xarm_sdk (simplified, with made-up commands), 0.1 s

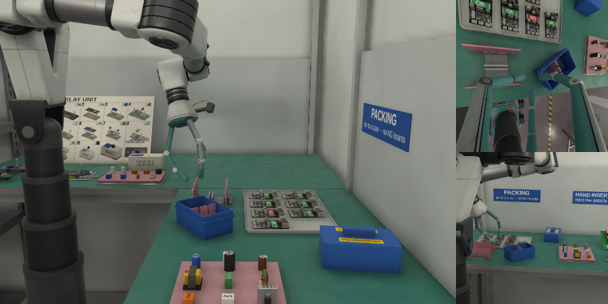R 423 -46 899, 24 -36 -90, -49 -85 21, 36, tips 0 -24 200, 21 12 200, -21 12 200. Camera 522 -1037 1162, -1 98 -20, 100 1 0
arm.set_servo_cartesian([423.1, -45.7, 899.0, 166.7, -22.5, -24.8])
arm.set_gripper_position(175)
arm.move_thumb(0.0, -24.2, 199.9)
arm.move_index(21.2, 12.3, 199.7)
arm.move_middle(-21.3, 12.3, 199.6)

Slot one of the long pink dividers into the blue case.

arm.set_servo_cartesian([419.0, -18.0, 895.8, 175.3, -19.2, -43.7])
arm.set_gripper_position(176)
arm.move_thumb(0.0, -24.7, 200.0)
arm.move_index(21.8, 12.6, 199.9)
arm.move_middle(-21.0, 12.5, 199.7)
